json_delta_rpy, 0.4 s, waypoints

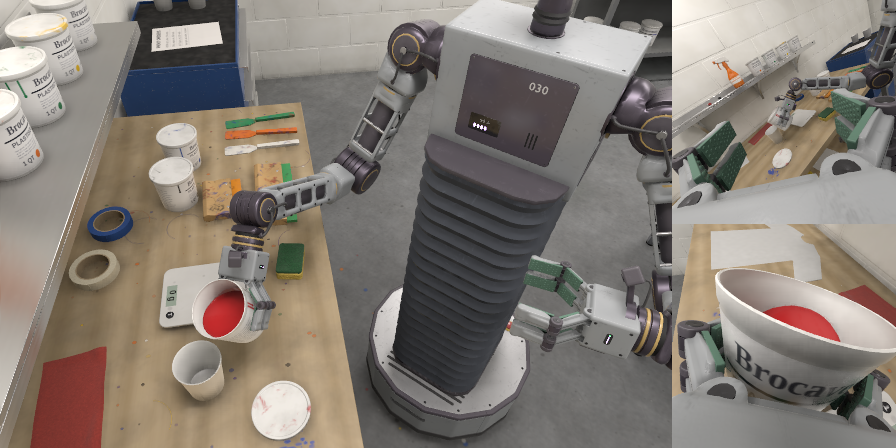R 693 -261 130, 72 33 -61, 28 -94 -18, 104. L 485 181 364, 16 -98 -7, -97 -14 -22, 112. Camera 976 205 933, -56 -42 -72, -59 80 0

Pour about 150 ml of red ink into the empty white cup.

{"right": {"position": {"x": 14.3, "y": -3.7, "z": 9.4}, "rotation": {"roll": 0.6, "pitch": 12.7, "yaw": -0.2}, "grip": 0.89}, "left": {"position": {"x": -0.2, "y": -0.5, "z": -0.1}}}
